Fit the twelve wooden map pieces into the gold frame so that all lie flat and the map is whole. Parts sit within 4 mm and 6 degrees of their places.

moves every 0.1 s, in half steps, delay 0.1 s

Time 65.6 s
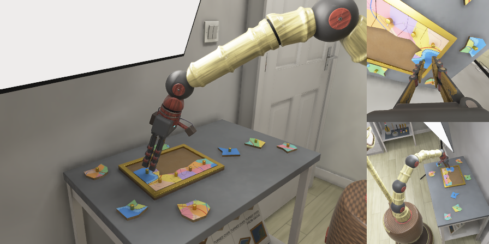C520 R480610457469594514460501408024e593499433

R559498432497542499500
R560498434497542499500
R561502433499542498500
R559506432499542498500
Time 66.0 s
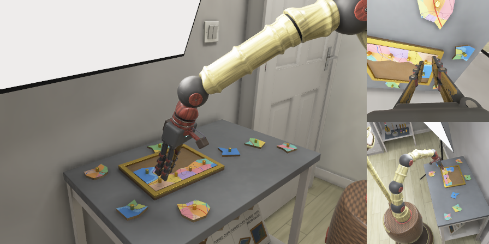C520 R491610443475594522436501423024e600494425

R559508432500542500500e505494463
R559506432500542500500e505494463
R558502435499542498500e504496466
R555506438499538498500e502504470
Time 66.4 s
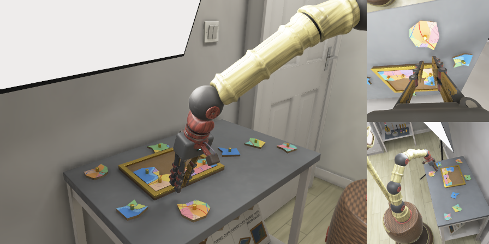C520 R502612430482594529417501445024e604491417

R544506451497532499500e498506476
R532510467497522499500e493508483
R518508483499512498500e490508490
Re487508493
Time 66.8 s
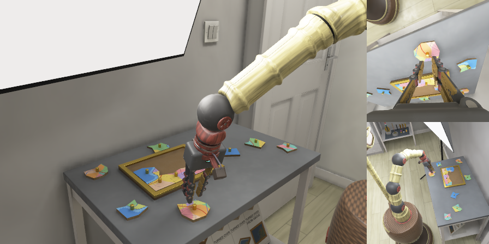C520 R510614421488594532407501463024e605491412

hold
hold
R503496501
R503498501
R501506502
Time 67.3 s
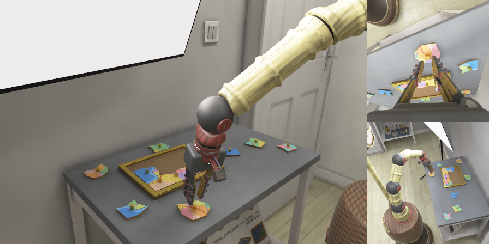C520 R510614420489594532407501463024e605491412

R501514502499500503500
R501522502
R503520501
R503516501500500500500
